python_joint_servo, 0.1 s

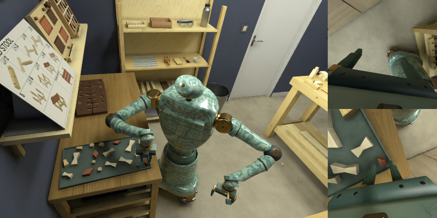R joints 92 31 -71 115 136 -134 105, 450 -107 910, -1 0 -100, -44 90 1, 36. L joints 26 81 -45 124 86 -81 67, 348 383 701, 0 0 -100, 0 -100 0, 110. Torso joints 214. Base. Camera 1039 207 1869, -71 -28 -64, -43 90 8
right.servo_j([1.609, 0.542, -1.243, 2.014, 2.370, -2.330, 1.839])
right.gripper.move(0.036)
left.servo_j([0.450, 1.416, -0.793, 2.167, 1.493, -1.416, 1.173])
left.gripper.move(0.110)
torso.move(0.214)
base.move(0.000, 0.000, 0.000)

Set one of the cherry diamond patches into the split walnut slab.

right.servo_j([1.579, 0.541, -1.244, 2.017, 2.334, -2.322, 1.829])
